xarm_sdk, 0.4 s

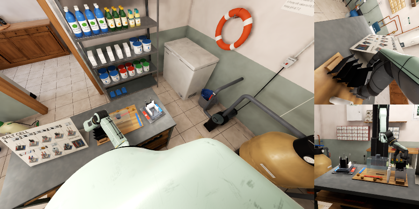R 680 91 125, 39 -12 -91, 29 96 0, 51, tips 19 7 149, 19 102 149, 8 53 80, -13 50 72. Base. Camera 84 -49 940, 43 -39 -82, -67 -74 0
arm.set_servo_cartesian([679.9, 90.9, 124.9, 179.9, 24.3, 163.2])
arm.set_gripper_position(377)
arm.move_thumb(19.2, 7.2, 148.5)
arm.move_index(19.4, 102.0, 149.4)
arm.move_middle(8.0, 52.7, 80.3)
arm.move_ring(-13.3, 49.7, 71.9)
base.move(0.0, 0.0, 0.0)

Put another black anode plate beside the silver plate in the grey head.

arm.set_servo_cartesian([680.0, 91.2, 196.9, 179.6, 25.1, 164.0])
arm.set_gripper_position(268)
arm.move_thumb(19.0, 13.1, 148.6)
arm.move_index(19.7, 96.1, 149.4)
arm.move_middle(7.9, 52.7, 80.7)
arm.move_ring(-13.3, 49.5, 72.6)
